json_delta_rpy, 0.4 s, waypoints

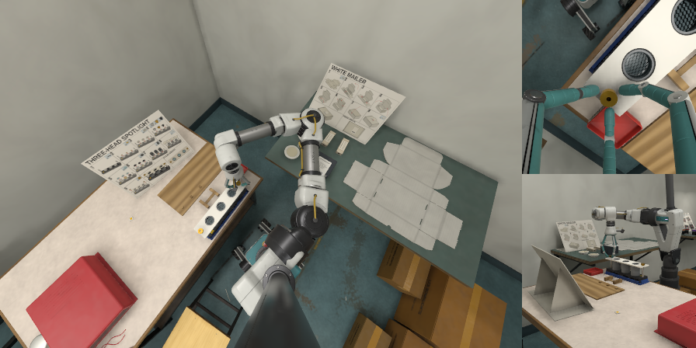R 413 -158 126, 0 0 -100, 92 39 0, 32, tips 0 -22 199, 19 12 200, -19 12 199. Base. Camera 132 -47 986, 25 -25 -93, -70 -71 0

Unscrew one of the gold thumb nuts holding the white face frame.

{"arm": {"position": {"x": -0.1, "y": 0.0, "z": 0.0}, "rotation": {"roll": -0.1, "pitch": 0.1, "yaw": -63.3}, "thumb": {"thumb_x": 0.0, "thumb_y": 0.4, "thumb_z": 0.0}, "index": {"index_x": 0.3, "index_y": 0.1, "index_z": 0.0}, "middle": {"middle_x": -0.6, "middle_y": -0.9, "middle_z": 0.4}}}
